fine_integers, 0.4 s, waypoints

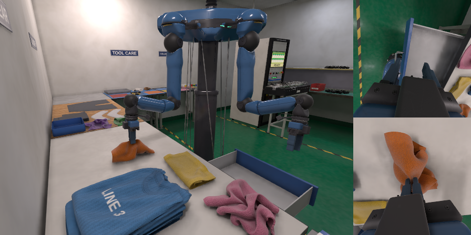R 345 -416 866, 4 -4 -100, -77 -64 -1, 8. L 385 398 882, 22 -14 -97, 61 -76 25, 60. Base. Camera 1220 -73 1278, -95 -11 -29, -11 99 -1
34529,-41650,86623,28288,-13276,857,814,38474,39787,88180,27553,9844,2423,5954,0,0,0

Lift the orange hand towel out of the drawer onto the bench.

35399,-40994,83521,28336,-13299,440,550,38485,39792,88174,27553,9844,2423,5954,-13,15,3
